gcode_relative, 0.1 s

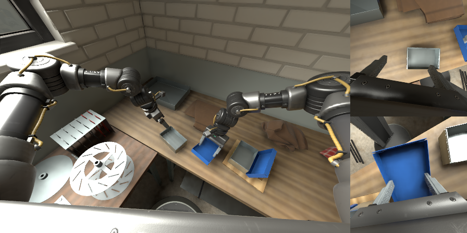R 422 -157 836, -27 25 -93, 67 74 0, 81. L 548 100 918, 21 -30 -93, -82 -57 0, 109. Base. Head 3 49. Camera 128 3 1422, 66 3 -75, 5 -100 0

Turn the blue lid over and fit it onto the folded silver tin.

T1 G91 G1 X8.1 Y5.8 Z15.0 A5.4 B4.9 C-4.6 S86.0
T2 G91 G1 X-1.5 Y-7.6 Z5.3 A-5.9 B-3.6 C-3.3 S109.4
